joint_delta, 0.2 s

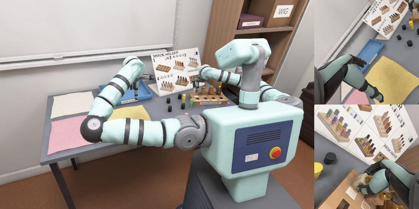R joints 90 40 -60 83 77 -100 97, 678 -96 69, -2 -3 -100, 99 -13 -2, 25, tips 12 19 104, 18 56 105, 4 57 106. L joints 7 95 41 125 119 -100 71, 450 364 231, 0 0 -100, -100 0 0, 81, tips 13 10 103, 18 -89 104, 3 -89 105. Torso joints 120. Base. Camera -341 476 707, 79 -23 -56, -25 -97 4

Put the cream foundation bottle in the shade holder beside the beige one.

R500500500500500500500502t500499500i500501500m500501500 B500500500
